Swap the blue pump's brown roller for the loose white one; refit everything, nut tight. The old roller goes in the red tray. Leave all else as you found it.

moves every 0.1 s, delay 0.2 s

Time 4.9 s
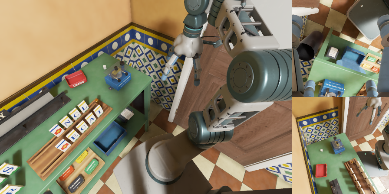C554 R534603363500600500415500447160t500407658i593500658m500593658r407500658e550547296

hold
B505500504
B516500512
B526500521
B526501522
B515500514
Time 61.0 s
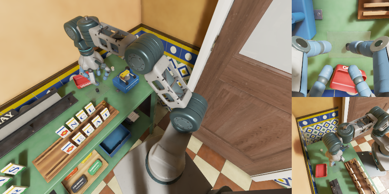C554 R434631378500600500400500490051t500465657i535500658m500535658r465500658e494567340

R548492518
R548495518
R542503516
R533513512
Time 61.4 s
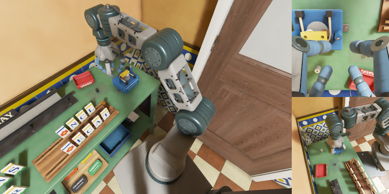C554 R453625385499600500400499490052t500464657i536500658m500535658r465500658e507563339

R520519507
R508519503
R502515501
R500511500500501500500t500502500i497500500m500497500r503500500e498506500
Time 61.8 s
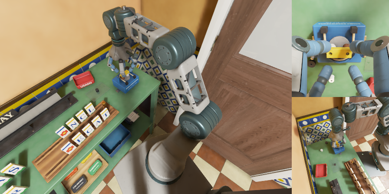C554 R465630390500600500400500490052t500464657i536500658m500535658r465500658e515561338

R500507500t500505500i495500500m500495500r505500500
R500503500500500500500t500505500i495500500m500495500r505500500
Rt500505500i495500500m500495500r505500500
Rt500505500i495500500m500495500r505500500
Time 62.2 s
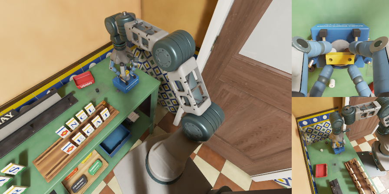C554 R465635390500600500400500491046t500467658i533500658m500532658r467500658e515563338

R500499500t500505500i495500500m500495500r505500500
Rt500505500i495500500m500495500r505500500
Rt500505500i495500500m500495500r505500500
Rt500501499i498500499m500498499r502500499
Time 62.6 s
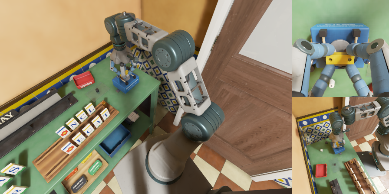C554 R465635390500600500400500491035t500473658i527500658m500527658r473500658e515563338

Rt500505497i491500496m500491496r509500496
R500499500t500509495i485500492m500485492r516500492
R500493500t500512495i481500491m500481491r519500491
R501486500500499500500i483500492
R505478501500496500500
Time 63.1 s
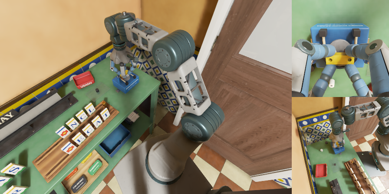C554 R465635390500600500400500491031t500475657i525500657m500525657r475500657e515563338

R512475502500493500500
R524480503500488500500m500484493
R534488505500484500500
R538496505500482500500
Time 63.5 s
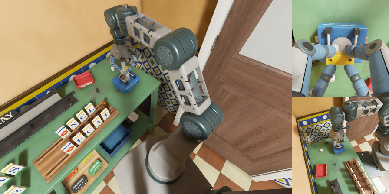C554 R468627390500600500401500485029t500476656i524500657m500524657r476500657e517561337

R536502505500482500500
R533508505500482499500
R530514505500483499500
R526521504500483500500
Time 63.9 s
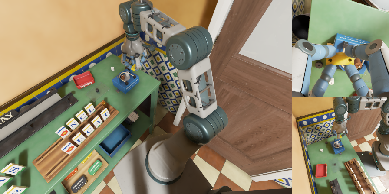C554 R482624392499600500408500462029t500476656i524500657m500524657r476500657e526558334

R522527503500482500500
R516533502500482500500e505509499
R510537501500483500500
R506540501500486500500
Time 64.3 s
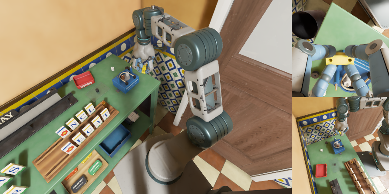C554 R494633394500600500421500439029t500476656i524500657m500524657r476500657e531559333

R503537501501489500500
R501529500
R501520499
R500513500500500500500
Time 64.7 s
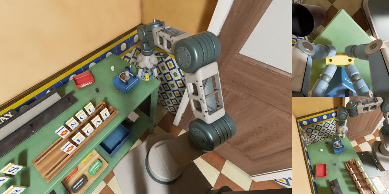C554 R497648395500600500435500424029t500476656i524500657m500524657r476500657e531562335

R500508500t500507497i489500495m500489495r511500495
R499503500t500502499i497500499m500497499r503500499
R500502500t500498500i502500500m500502500r498500500
Rt500497500i503500500m500504500r496500500
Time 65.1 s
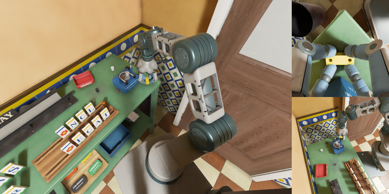C554 R497654395500600500436500423029t500476656i524500657m500524657r476500657e530564336

Rt500494500i507500500m500507500r493500500
Rt500489500i511500500m500511500r489500500
Rt500488501i513500501m500512501r487500501
Rt500489501i512500501m500512501r488500501
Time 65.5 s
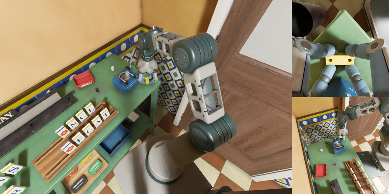C554 R497655395500600500436500423035t500473656i527500656m500527656r473500656e530564336

R500499500t500492501i509500501m500509501r491500501
R500494500t500499500i500500501m500500501r500500501
R500485500t500508499i489500498m500489498r511500498
R499472500500502500500t500514497i480500495m500480495r520500495
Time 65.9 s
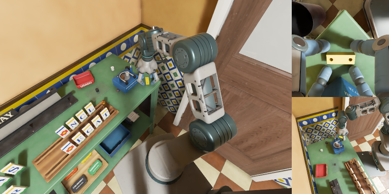C554 R497654395500600500436500423059t500461657i539500657m500539657r461500657e530564336

R498462500500505500500t500500501i499500500m500499500r501500500e503492493
R494456499500511500500t500507502i493500502m500494502r507500502e501493494
R488455497500516500500t500506502i502500503m500502503r498500503e498494495
R481461495499518500500t500507500i498500501m500498501r502500501
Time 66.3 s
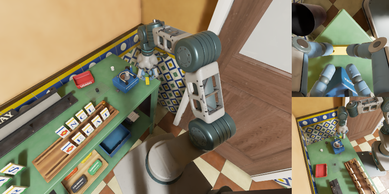C554 R497644395500600500434500425038t500470655i527500655m500526655r473500655e531561334

R475469494499518500500i499500500m500498500r501500500
R470477493500518500500t500505498i491500497m500491497r509500497
R466484492500517500500t500502500i498500500m500498500r502500500
R464490492499517499500t500502499i496500499m500497499r504500499
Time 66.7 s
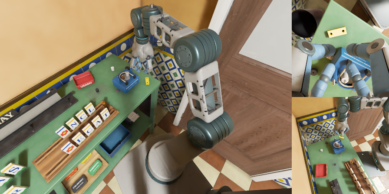C554 R489628393500600500417500443035t500474657i528500657m500528657r472500657e529559333

R463496492499518500500t500499501i501500501m500501501r499500501
R462503491500518500500t500502499i496500499m500496499r504500499
R465511491500517500500t500507498i490500496m500490496r510500496
R473522494500515500500t500499501i501500501m500501501r499500501
